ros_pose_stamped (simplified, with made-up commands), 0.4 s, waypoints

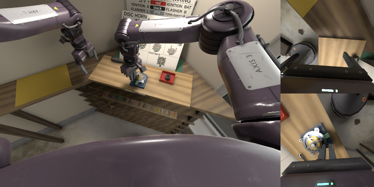R 532 5 78, 0 0 -100, -67 74 0, 9. L 625 248 114, 0 0 -100, 92 -40 0, 110. Base. Camera 125 -4 590, 50 -5 -86, -9 -100 0
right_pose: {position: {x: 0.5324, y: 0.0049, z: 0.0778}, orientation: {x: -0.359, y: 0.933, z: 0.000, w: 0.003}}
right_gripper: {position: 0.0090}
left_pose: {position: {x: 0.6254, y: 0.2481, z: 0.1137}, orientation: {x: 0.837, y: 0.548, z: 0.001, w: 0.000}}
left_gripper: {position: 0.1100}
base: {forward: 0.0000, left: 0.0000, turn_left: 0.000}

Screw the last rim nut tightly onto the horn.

right_pose: {position: {x: 0.5324, y: 0.0049, z: 0.0778}, orientation: {x: -0.120, y: 0.993, z: 0.001, w: -0.001}}
right_gripper: {position: 0.0240}
left_pose: {position: {x: 0.6246, y: 0.2480, z: 0.1135}, orientation: {x: 0.839, y: 0.544, z: 0.000, w: 0.001}}
base: {forward: 0.0001, left: 0.0003, turn_left: 0.000}
